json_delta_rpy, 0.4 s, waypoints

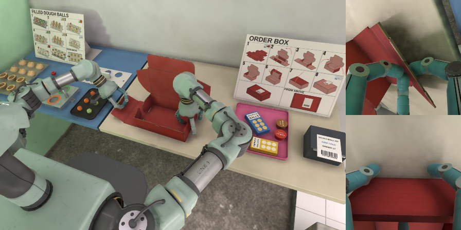R 554 -163 820, 1 -9 -100, -86 51 -5, 79, tips 0 -48 147, 41 24 146, -40 23 145. L 551 191 825, -2 -55 -84, 3 84 -55, 6, tips 0 17 134, 7 -5 134, -6 -4 133. Base. Camera -16 -370 1593, 58 30 -76, 37 -92 -8

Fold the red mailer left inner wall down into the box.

{"right": {"position": {"x": -0.7, "y": -1.6, "z": -18.4}, "rotation": {"roll": -2.9, "pitch": 0.5, "yaw": -0.5}, "grip": 0.67, "thumb": {"thumb_x": 0.0, "thumb_y": -0.1, "thumb_z": 0.0}, "index": {"index_x": 0.4, "index_y": -0.6, "index_z": 0.2}, "middle": {"middle_x": -25.5, "middle_y": 4.4, "middle_z": 1.9}}, "left": {"position": {"x": 1.4, "y": 0.0, "z": -1.4}, "rotation": {"roll": 0.1, "pitch": 0.1, "yaw": 0.0}, "grip": 0.05, "thumb": {"thumb_x": 0.0, "thumb_y": -20.7, "thumb_z": -14.5}, "index": {"index_x": -21.7, "index_y": 13.0, "index_z": -23.1}, "middle": {"middle_x": 20.9, "middle_y": 12.4, "middle_z": -21.8}}}
